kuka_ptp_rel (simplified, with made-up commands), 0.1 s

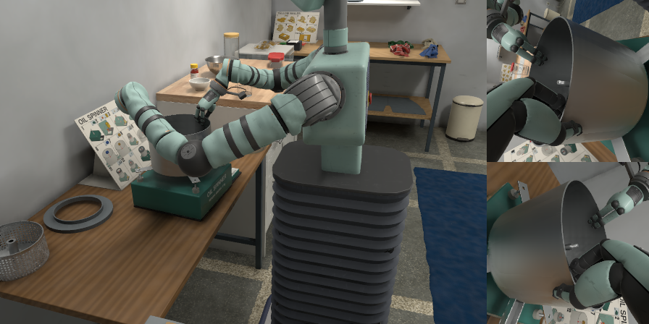R joints 51 46 -41 122 75 -88 24, 468 -90 1001, 33 -15 -93, 41 91 0, 0, tips 13 34 104, 20 42 105, 5 41 105. L joints 57 31 -25 78 116 -104 -50, 554 96 1000, 34 -16 -93, 42 91 -1, 0, tips 13 -35 104, 20 -43 105, 6 -43 105. Torso joints 286. Base. Camera -70 1172 1501, 27 -86 -43, -96 -29 -1

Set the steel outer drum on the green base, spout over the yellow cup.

R: PTP_REL {A1 -0.30, A2 0.05, A3 0.03, A4 -0.12, A5 -0.09, A6 0.44, A7 -0.64}
L: PTP_REL {A1 -0.22, A2 -0.11, A3 -0.03, A4 0.06, A5 -0.25, A6 0.18, A7 -0.16}
